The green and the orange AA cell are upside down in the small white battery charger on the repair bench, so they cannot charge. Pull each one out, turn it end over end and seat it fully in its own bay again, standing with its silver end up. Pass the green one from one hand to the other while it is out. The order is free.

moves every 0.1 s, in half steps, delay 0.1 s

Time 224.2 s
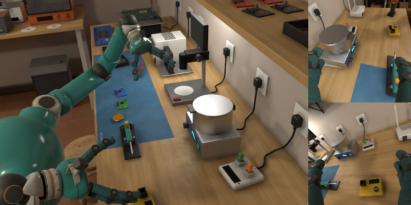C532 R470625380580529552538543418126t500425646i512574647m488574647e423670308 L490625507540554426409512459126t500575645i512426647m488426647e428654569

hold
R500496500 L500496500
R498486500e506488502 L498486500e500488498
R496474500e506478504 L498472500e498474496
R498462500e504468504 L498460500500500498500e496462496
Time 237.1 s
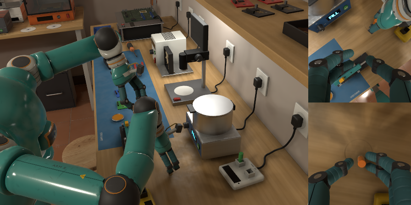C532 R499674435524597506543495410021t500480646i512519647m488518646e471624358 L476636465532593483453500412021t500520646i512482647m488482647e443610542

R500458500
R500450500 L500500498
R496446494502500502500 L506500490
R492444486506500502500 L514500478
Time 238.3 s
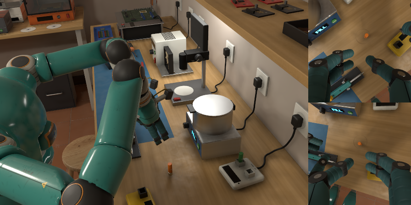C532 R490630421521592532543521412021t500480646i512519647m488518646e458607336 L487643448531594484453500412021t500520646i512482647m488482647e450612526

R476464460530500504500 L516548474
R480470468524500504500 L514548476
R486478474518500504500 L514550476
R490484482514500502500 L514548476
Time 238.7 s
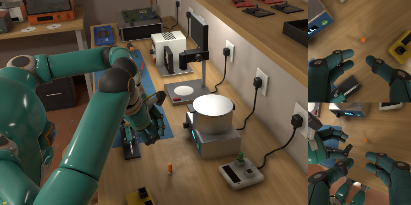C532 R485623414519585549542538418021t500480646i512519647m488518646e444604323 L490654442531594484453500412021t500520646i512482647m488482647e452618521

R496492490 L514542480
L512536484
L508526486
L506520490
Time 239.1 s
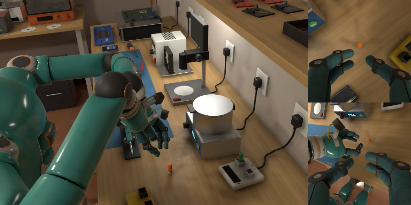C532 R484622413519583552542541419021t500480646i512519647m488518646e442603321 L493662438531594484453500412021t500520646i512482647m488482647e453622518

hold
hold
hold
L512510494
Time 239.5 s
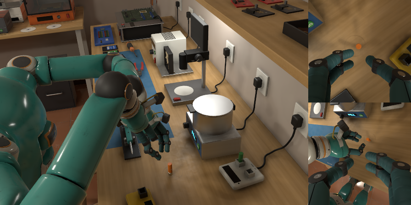C532 R484622413519584552542541419021t500480646i512519647m488518646e442603322 L493663438532593484453500412021t500520646i512482647m488482647e453623517

L522520488
L528532486
L528538488
L516538492
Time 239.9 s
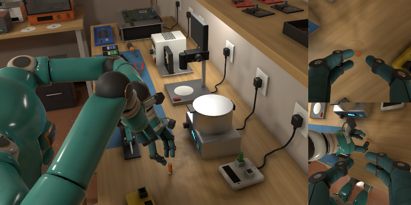C532 R484622413519584552542541419021t500480646i512519647m488518646e442603322 L499670435531594484453500412021t500520646i512482647m488482647e453625513

L506534498
L500528500
L500518500
L500508500
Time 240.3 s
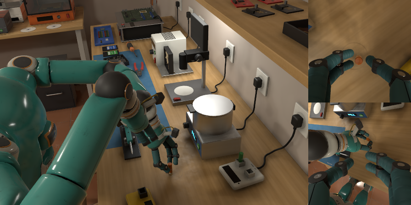C532 R484622413519584552542541419021t500480646i512519647m488518646e442603322 L499676435532593484453501412021t500520646i512482647m488482647e453629513

hold
hold
hold
Lt500494500i500505500m500505500
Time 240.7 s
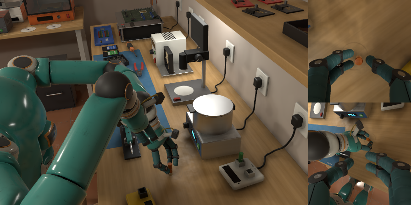C532 R484622413519584552542541419021t500480646i512519647m488518646e442603322 L499676435532593484453501412021t500520646i512482647m488482647e453629513

hold
Lt500494500i500505500m500505500
Lt500495500i500505500m500505500
Lt500498499i500502499m500502499
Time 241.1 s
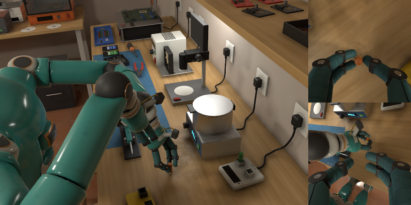C532 R484622413519584552542541419021t500480646i512519647m488518646e442603322 L499676435532593484453501412009t500513646i512487647m488487647e453629513

Lt500495498i500504499m500504499
Lt500496498i500502499m500503499
Lt500497499
hold
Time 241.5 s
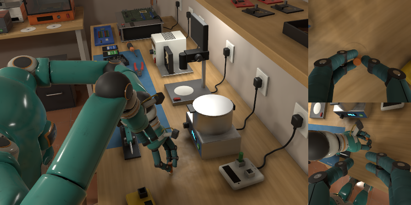C532 R484622413519584552542541419021t500480646i512519647m488518646e442603322 L499676435532593484453501412006t500511645i512489646m488488647e453629513

hold
R498500500506500500500 L500494500t500497499i500502499m500503499
R496498500512500500500 L500488500
R496498500516500502500 L498480500
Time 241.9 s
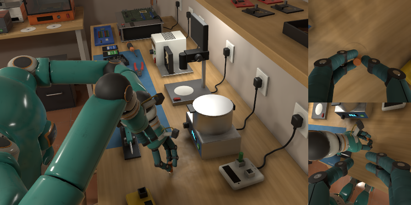C532 R484622413519581555542544421021t500480646i512519647m488518646e439603320 L499675435532593484453500412005t500511645i512489646m488488647e453628513

R496498502520500502500 L498474500
R496500502522498502500 L500464500m500504499
R494498502522498502500 L500456500498500500500
R494498502524500502500 L490450502492502496500
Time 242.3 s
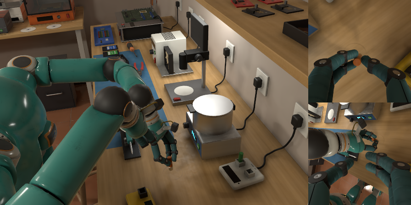C532 R483622413517573566542555428021t500480646i512519647m488518646e434602317 L499669435532593483453500412005t500511645i512490646m488488647e453625513

R494498502524500502500 L480444508484504492500t500497499
R494498502522500502500 L472428512476508488500
R496498504522500502500 L466414514472510484500
R496500504524500504500 L464410514470510482500i500502499m500504498
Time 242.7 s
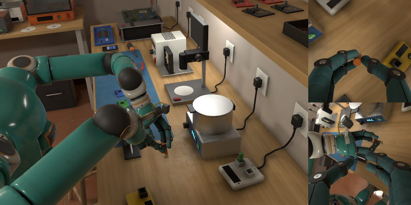C532 R482621414516561577541567438021t500480646i512519647m488518646e424596314 L495654436538587469449492414005t500511645i512490646m488488647e452622521

R494500502524500504500 L464414512468510484500t500496499
R494498502522500502500 L466428510468512484500
R496498502522500502500 L468442510470512484500i500502500
R496500502522498502500 L472460510470512484500
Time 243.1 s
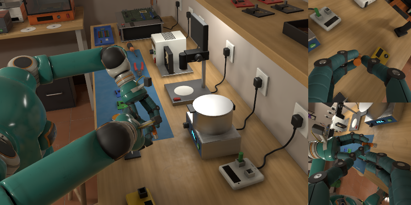C532 R481620415515545588539579453021t500480646i512519647m488518646e416590314 L486635439546570445439479423004t500511645i512490645m488488646e445623538

R496500502524498502500 L474472510468510484500
R496498502524500502500 L476478510468510484500
R496498504522500502500 L474478508468512482500
R494500504522500502500 L474478508468512482500i500502499m500505498
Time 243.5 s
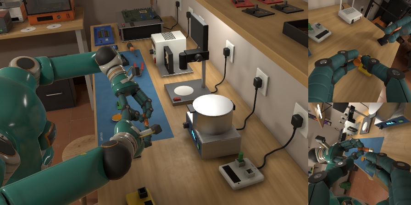C532 R480619416514530594538586467021t500480646i512519647m488518646e415590313 L481629440548548427430471435004t500511645i512490646m488488646e438633548

R494500504522500502500 L476480508468510484500
R494498502524500502500 L476480508468510484500
R494500504524498502500 L476478508470512482500
R494500504522498502500 L476478508470512482500
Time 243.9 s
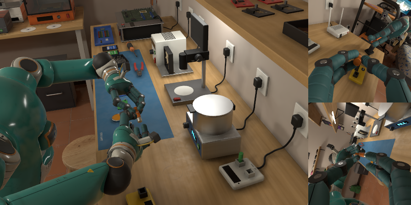C532 R478619417513513598537591483021t500480646i512519647m488518646e416591313 L475623442547524415421467448004t500511645i512491646m488488646e429644555

R496500504522500502500 L478480506468510484500
R494500504522500502500 L482482502466510484500
R496500504522500502500 L486484494468510484500
R496500502520500502500 L496492480472510484500
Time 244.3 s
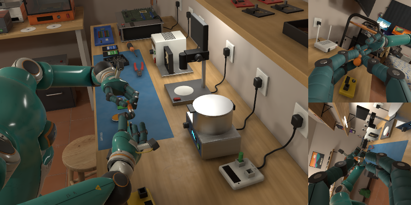C532 R477619417513499599536593496021t500480646i512519647m488518646e417593312 L472619442542500409415466461004t500511645i512491646m488488646e423653556

R496500502518500502500 L504500472478508488500
R498500502514500502500 L506502474482506490500
R498498502508500500500 L506500480486504492500
R498500500504500500500 L504500490
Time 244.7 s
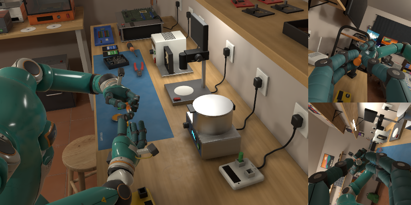C532 R477618418513487598535593508021t500480646i512519647m488518646e420596312 L472619436536481409409469471004t500511645i512491646m488488646e422661551

R500500500
hold
hold
R494496508496506498500
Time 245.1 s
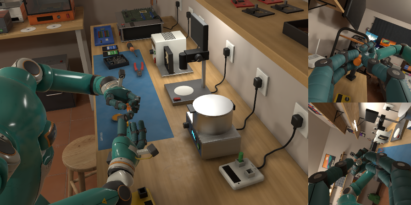C532 R477618418513486598535593509021t500480646i512519647m488518646e420597312 L472619436536480409409469471004t500511645i512491646m488488646e422661551

R486494518492514498500
R482494524492516498500
R484494526492512498500
R490498524
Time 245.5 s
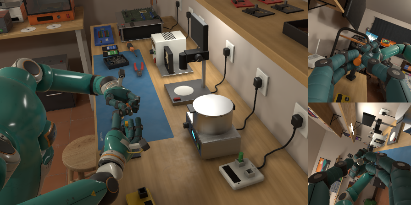C532 R474617422522490597536593501021t500480646i512519647m488518646e417594312 L472619436536480409409469471004t500511645i512491646m488488646e422661551

R494502522498502500500
R498502518
R500500512
hold
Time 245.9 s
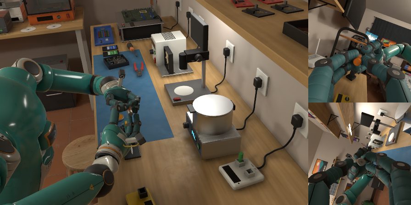C532 R473617426523492597537593499021t500480646i512519647m488518646e419595312 L472619436536480409409469471004t500511645i512491646m488488646e422661551

hold
R500500500
hold
Rt500507500i500495501m500495501
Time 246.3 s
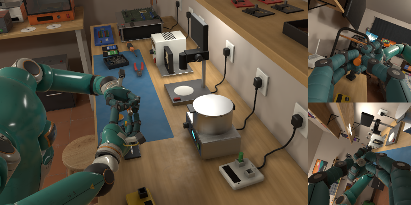C532 R473617427523492597537593499021t500480646i512519647m488518646e420595312 L472619436536480409409469471004t500511645i512491646m488488646e422661551

hold
Rt500508500i500495501m500495501
Ri500494499m500494499
hold
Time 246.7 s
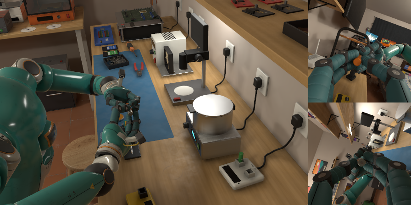C532 R473617427523492597536593499008t500488646i512513648m488513647e420595312 L472619436536480409409469471004t500511645i512491646m488488646e422661551

Rm500496499
Rt500503499i500496499m500494498
Ri500495499m500492498
Rt500505498i500494498m500492498
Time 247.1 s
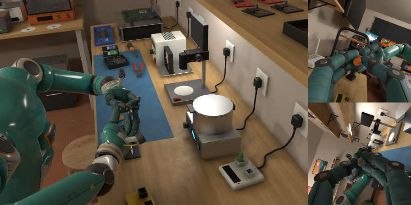C532 R473617427523492597536593499006t500488646i512510647m488511647e420595312 L472619436536480409409469471004t500511645i512491646m488488646e422661551

Rt500506498i500494498m500492498
Rt500507496m500492497
Rt500508496
hold
